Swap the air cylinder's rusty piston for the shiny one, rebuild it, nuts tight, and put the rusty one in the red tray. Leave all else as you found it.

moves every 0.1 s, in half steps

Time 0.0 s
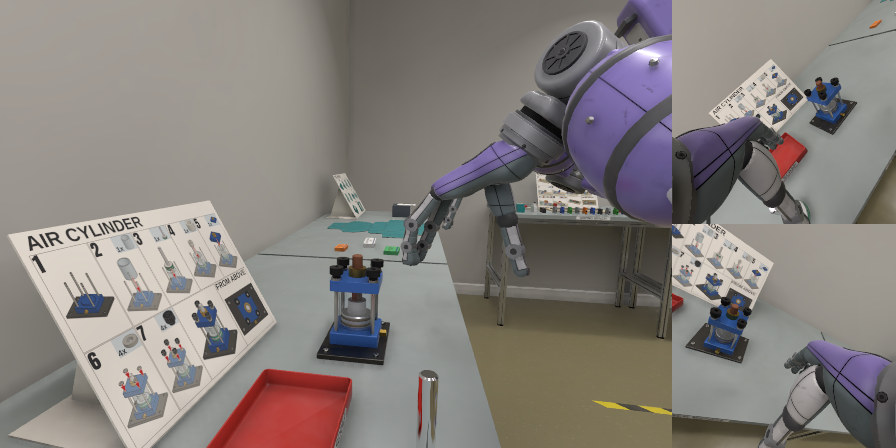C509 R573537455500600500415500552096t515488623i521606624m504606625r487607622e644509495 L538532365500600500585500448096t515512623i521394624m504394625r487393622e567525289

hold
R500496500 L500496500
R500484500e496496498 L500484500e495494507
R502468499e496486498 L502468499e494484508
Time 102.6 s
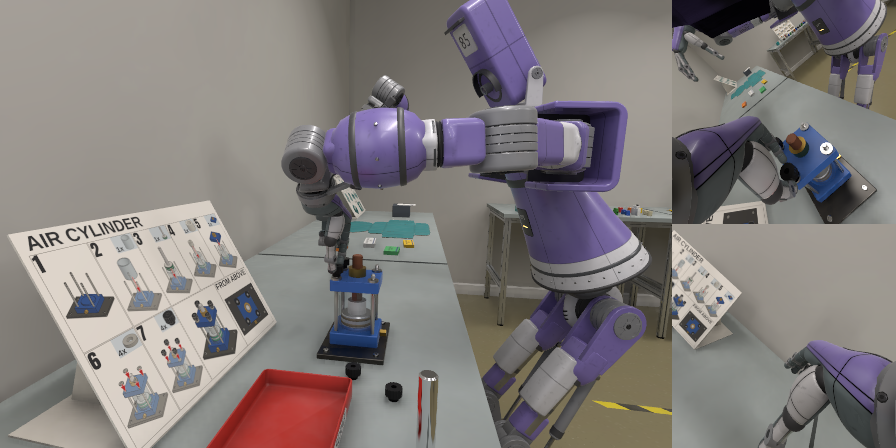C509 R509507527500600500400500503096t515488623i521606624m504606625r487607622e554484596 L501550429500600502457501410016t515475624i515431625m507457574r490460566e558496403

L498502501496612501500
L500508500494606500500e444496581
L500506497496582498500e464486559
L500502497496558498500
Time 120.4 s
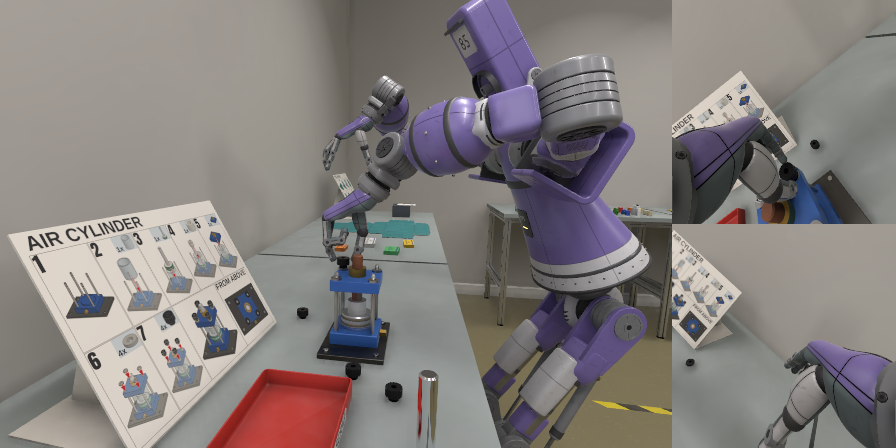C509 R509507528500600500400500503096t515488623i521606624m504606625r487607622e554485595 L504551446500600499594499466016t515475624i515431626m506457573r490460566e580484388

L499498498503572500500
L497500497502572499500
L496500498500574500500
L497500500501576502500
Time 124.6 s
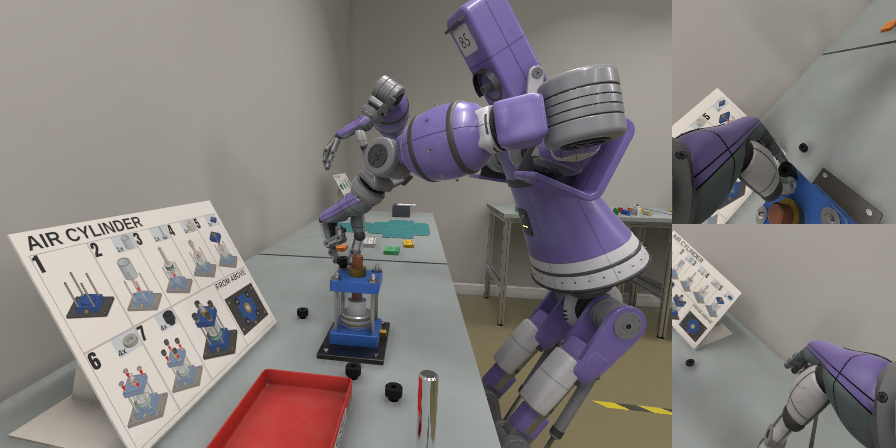C509 R509507528500600500400500503096t515488623i521606624m504606625r487607622e554485595 L504552446500600500584499446009t515470624i515437625m507455563r490458556e581488387

L500500500500422500500
L500500500500416500500
L500498500500408500500
L500500500500396500500
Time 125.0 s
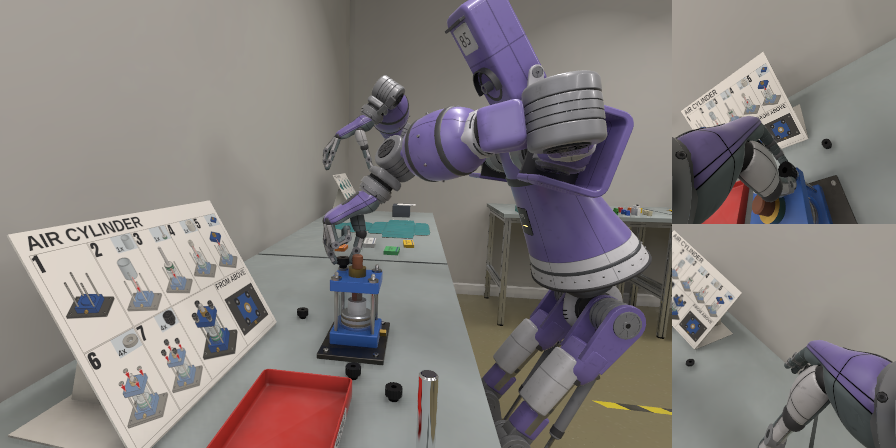C509 R509507527500600500400500503096t515488623i521606624m504606625r487607622e554485595 L504552446501600500599499512009t515470624i515437625m507455563r490458556e574488390

L500500500498388501500e418484564
L500498500497386500500
L500498500499388498500e424492577
L500500500499388498500
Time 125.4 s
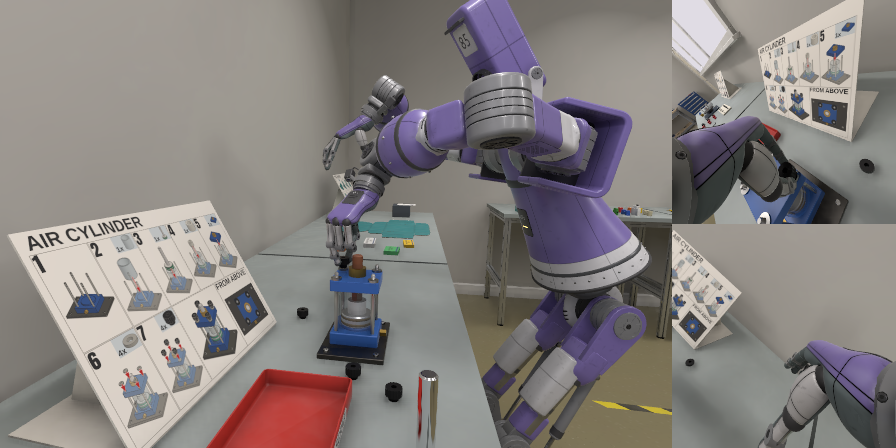C509 R509507528500600500400500503096t515488623i521606624m504606625r487607622e554485595 L504552446499600501556499583010t515471624i515437625m507455563r490458556e558486404

L500500500497390497500e444490576
L501500502497388497500i501510497r500499500e451468583
L501498502499404498500e466468567
L500498500500428500500e479482545
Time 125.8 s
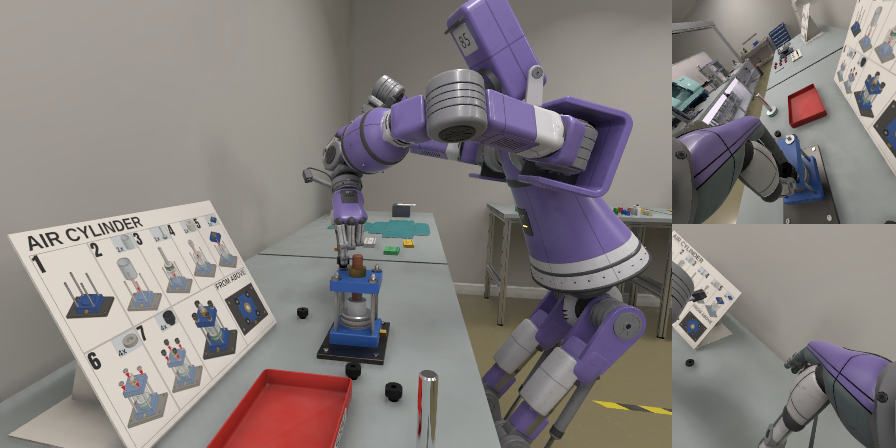C509 R509507528500600500400500503096t515488623i521606624m504606625r487607622e554485595 L504552446500600500481500598010t515471624i515437625m507455563r490457556e548482419

L500498500502454499500
hold
hold
Li501509498
Lt502495499i501504499
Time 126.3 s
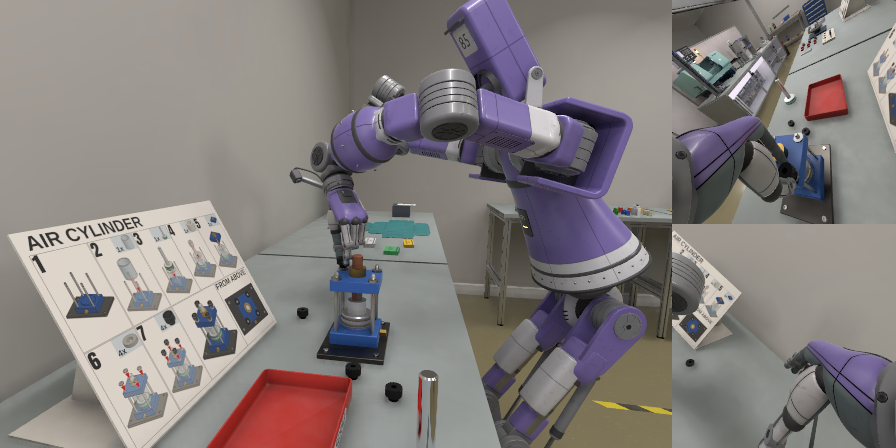C509 R509507527500600500400500503096t515488623i521606624m504606625r487607622e554485595 L504552446500600500462500592010t514471624i515437625m507455563r490457556e546482422

L498498501500506500500t500501500i500500499
L500498500500524500500i500499500
L500496500500544500500t500502500i500499500
L500492500500572500500t500502500i500499500e523476469
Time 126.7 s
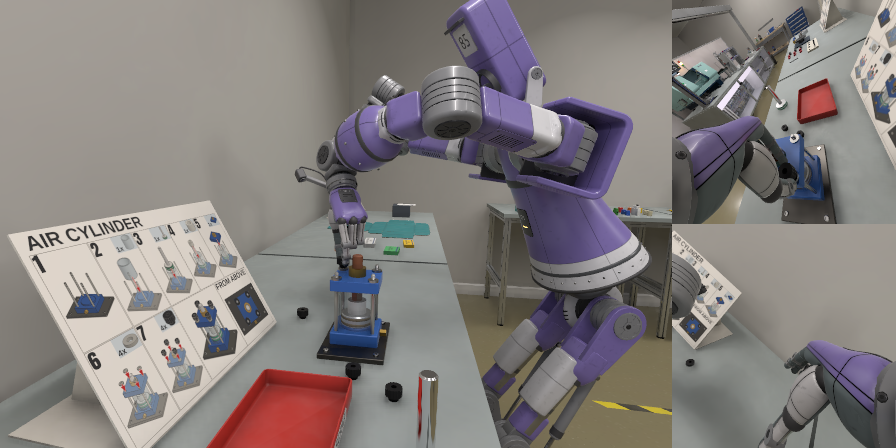C509 R509507527500600500400500503096t515488623i521606624m504606625r487607622e554485595 L504551446500600500479500598013t515472624i515434625m507455563r490457556e548481421

L500492500500598500500t500503500i500498500e536470453
L502494499500610500500t500502500e547478438
L502500499500612500500i500498500m500501504r500501503
L501502502500610500500m500500506r500502506
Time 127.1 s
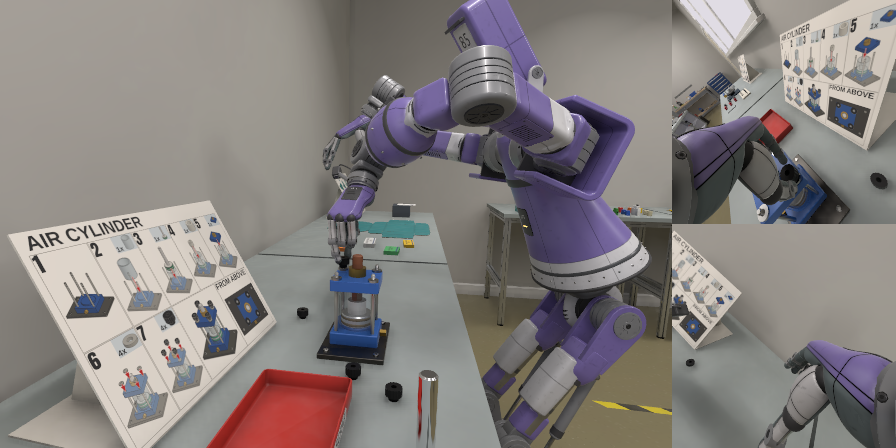C509 R509507528500600500400500503096t515488623i521606624m504606625r487607622e554485595 L504550446500600500546500589016t514475624i515433625m507455563r490457556e557476408

L501500502500610500500i500499500m500500506r500503507
L500500500503610500500r500501505
L502500499503606500500m499500502r500500504
L500500497501600502500m499500502
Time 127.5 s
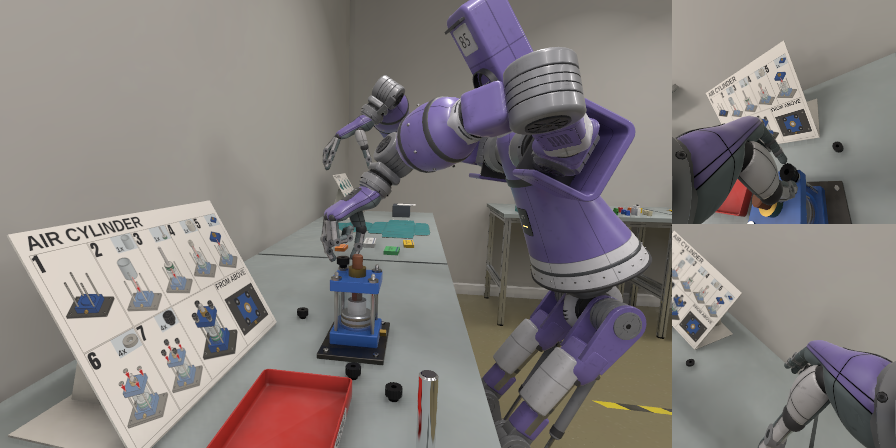C509 R509507527500600500400500503096t515488623i521606624m504606625r487607622e554485595 L504550446501600499599500516017t514475624i515431625m507456570r490459564e573482392

L499500498503592500500m500500502
L499500498502584499500m500500502
L499500498503576500500m500500502
L497500497503570500500m500500502
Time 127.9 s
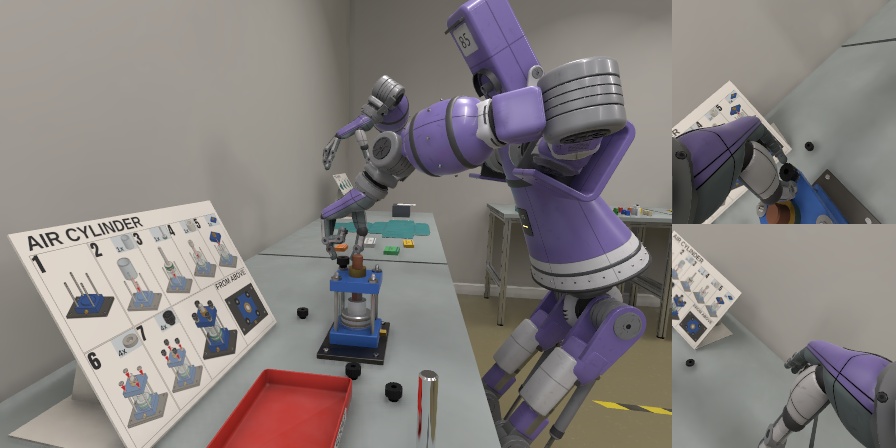C509 R509507528500600500400500503096t515488623i521606624m504606625r487607622e554485595 L504550446500600499591499459017t514475624i515431625m506456572r490459566e581485387

L497500497503572500500m500500502e493524498
L499500498502574499500
L499500498500576500500
L498498501500584500500
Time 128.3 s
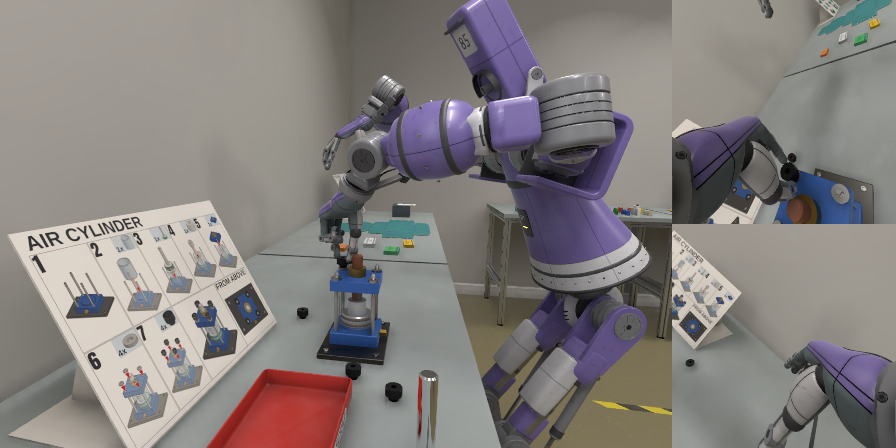C509 R509507527500600500400500503096t515488623i521606624m504606625r487607622e554485595 L504550446500600500550500413016t514475624i515431625m506456574r490459566e577490388

L498502501500596500500
L498502501500608500500e426510555
L500502500500610500500
L500500500500612500500e420502578
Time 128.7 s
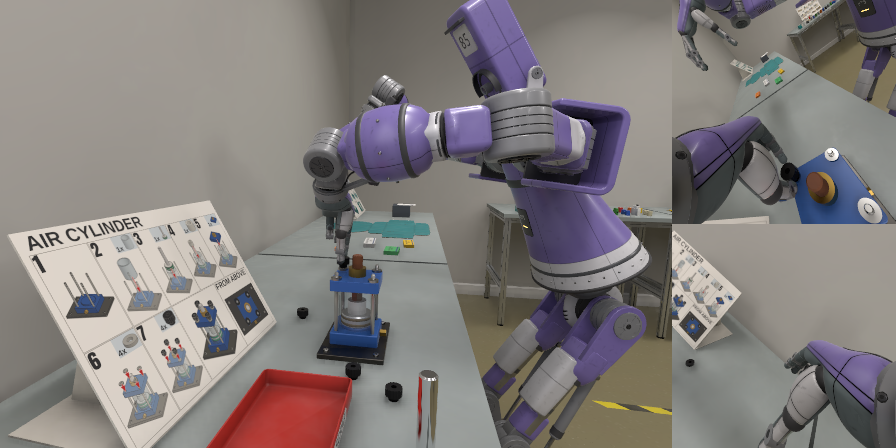C509 R509507527500600500400500503096t515488623i521606624m504606625r487607622e554485595 L504550446500600500486500401016t514475624i515431625m506456574r490459566e562492399

L501502502499614498500
L498500501497612500500
L500506500496610501500e447496582
L500508500496598501500
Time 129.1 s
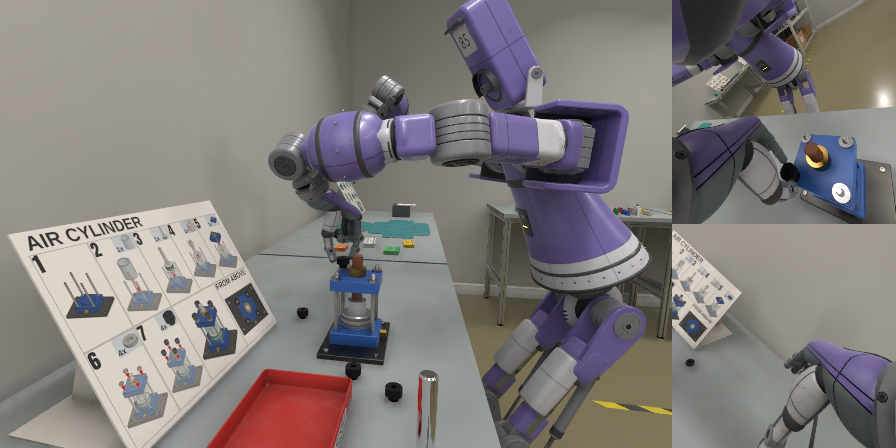C509 R509507528500600500400500503096t515488623i521606624m504606625r487607622e554485595 L504551446500600502411501454016t514475624i515431625m506456574r490459566e548493416

L499506498497578500500
L500504497497552500500
L500500497496524501500
L499500498
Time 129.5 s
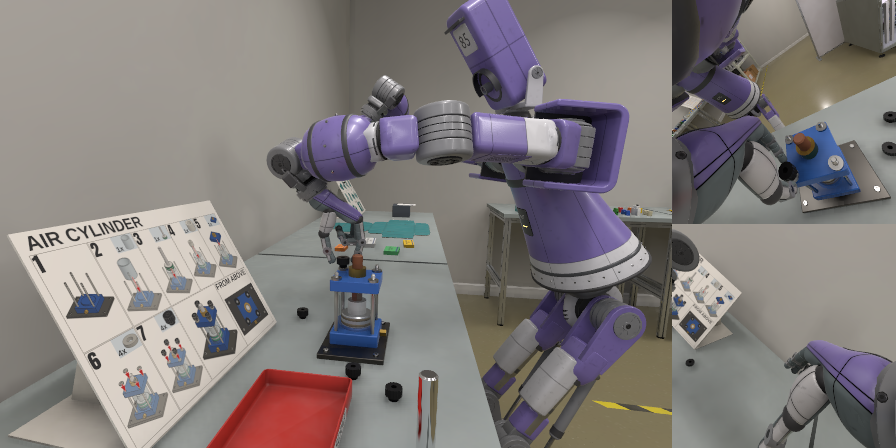C509 R509507528500600500400500503096t515488623i521606624m504606625r487607622e554485595 L504551446500600501400500493016t514475624i515431625m506456574r490459566e545493423

hold
hold
Lt501496500i500504500
hold
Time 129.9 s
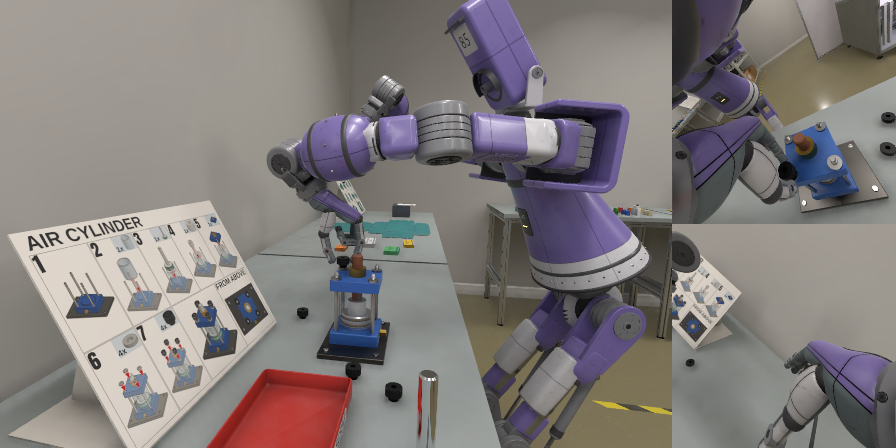C509 R509507528500600500400500503096t515488623i521606624m504606625r487607622e554485595 L504552446500600500400500493014t515473624i515433625m506456574r490459566e545493423

Li500505500
Lt500497501i499500500
Lt500501500i500502499
Lt500496499i501506498m500500499
Lt501492497i502511497m500500497r500500497
Lt501490497i502512497
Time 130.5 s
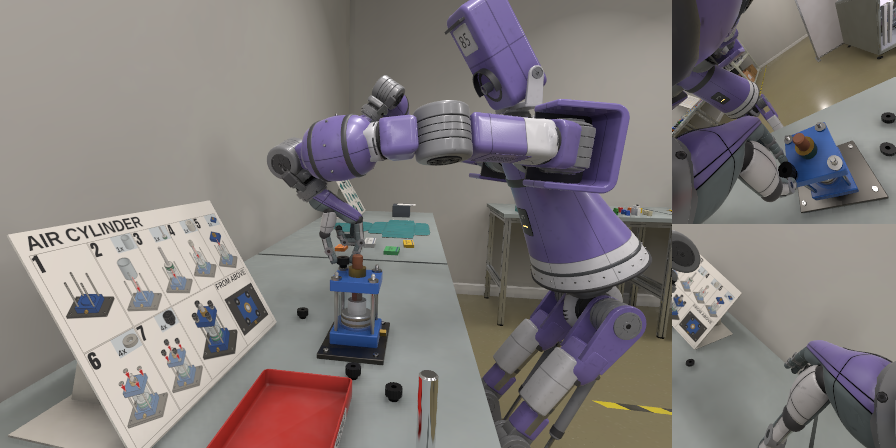C509 R509507528500600500400500503096t515488623i521606624m504606625r487607622e554485595 L504552446500600500400500493010t515471624i516435625m506456572r490459564e545493423

L500500500500490500500m500500497r500500497
L500500500500470500500m500500497r500500497
L500500500500442500500m500500497e512500474
L500500500500414500500m500500497r500500497
